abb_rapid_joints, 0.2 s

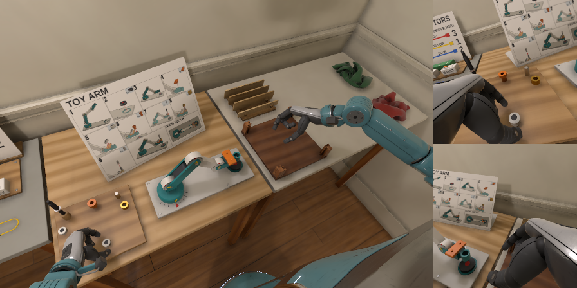R joints 19 45 -19 108 57 -54 37, 489 -218 185, 0 57 -82, 100 -1 0, 29, tips 15 16 124, 15 77 125, 7 44 74. L joints 23 67 -55 86 61 -13 45, 456 399 42, 10 -41 -90, -97 -24 0, 29, tips 15 -16 125, 15 -76 126, 6 -44 74. Torso joints 382. Base. Camera 181 235 771, 49 -33 -81, -47 -88 7
T_ROB_R: MoveAbsJ [18.7,44.9,-19.5,107.9,57.4,-54.2,37.4], vmax, fine, tool0;
T_ROB_R: g_MoveTo 29.2;
T_ROB_R: Set_thumb [15.2,16.1,124.3];
T_ROB_R: Set_index [15.1,76.9,125.2];
T_ROB_R: Set_middle [6.5,43.5,73.7];
T_ROB_L: MoveAbsJ [23.4,67.0,-55.1,85.5,61.2,-12.8,44.9], vmax, fine, tool0;
T_ROB_L: g_MoveTo 28.9;
T_ROB_L: Set_thumb [14.9,-16.0,124.5];
T_ROB_L: Set_index [15.0,-76.2,125.6];
T_ROB_L: Set_middle [5.8,-43.7,73.8];
Set_torso [381.7];
Set_base [0.0,0.0,0.0];

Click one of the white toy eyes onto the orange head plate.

T_ROB_R: Set_thumb [15.3,16.1,124.3];
T_ROB_R: Set_index [15.2,76.6,125.2];
T_ROB_R: Set_middle [6.5,43.5,73.8];
T_ROB_L: MoveAbsJ [22.8,64.5,-54.8,83.2,59.5,-12.2,45.0], vmax, fine, tool0;
T_ROB_L: g_MoveTo 27.1;
T_ROB_L: Set_thumb [14.9,-14.0,124.5];
T_ROB_L: Set_index [14.9,-73.9,125.5];
T_ROB_L: Set_middle [5.7,-43.6,73.2];
Set_base [0.0,-0.1,0.0];
